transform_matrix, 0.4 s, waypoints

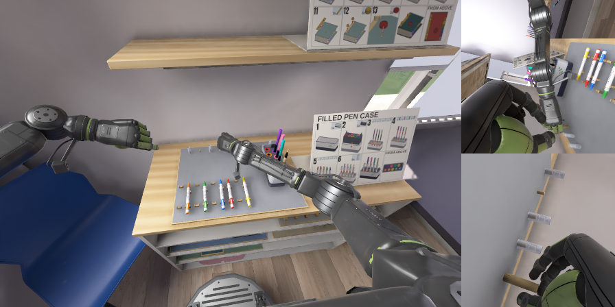R 685 -82 53, 78 -35 -51, 41 91 1, 10, tips 22 26 125, 21 60 123, 5 43 115, -9 34 64, -20 35 59. L 514 195 225, 47 -42 -78, 37 89 -26, 0, tips 21 -37 125, 21 -66 126, 5 -37 69, -9 -34 64, -20 -36 59. Base. Camera 103 -9 586, 69 -9 -72, -13 -99 0
right matrix: -0.467 0.412 0.783 0.685 0.217 0.911 -0.350 -0.082 -0.857 0.007 -0.515 0.053; gripper: 0.010; thumb: 0.022 0.026 0.125; index: 0.021 0.060 0.123; middle: 0.005 0.043 0.115; ring: -0.009 0.034 0.064; little: -0.020 0.035 0.059
left matrix: -0.802 0.373 0.466 0.514 0.168 0.890 -0.423 0.195 -0.573 -0.261 -0.777 0.225; gripper: 0.000; thumb: 0.021 -0.037 0.125; index: 0.021 -0.066 0.126; middle: 0.005 -0.037 0.069; ring: -0.009 -0.034 0.064; little: -0.020 -0.036 0.059
base: 0.000 0.000 0.000

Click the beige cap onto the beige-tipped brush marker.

right matrix: -0.474 0.410 0.779 0.684 0.217 0.912 -0.348 -0.081 -0.853 0.004 -0.521 0.053; gripper: 0.011; middle: 0.005 0.043 0.113; ring: -0.009 0.035 0.064; little: -0.019 0.034 0.060
left matrix: -0.801 0.374 0.468 0.515 0.168 0.890 -0.424 0.195 -0.575 -0.261 -0.776 0.225; gripper: 0.001; index: 0.022 -0.066 0.126; ring: -0.009 -0.033 0.065; little: -0.019 -0.035 0.059
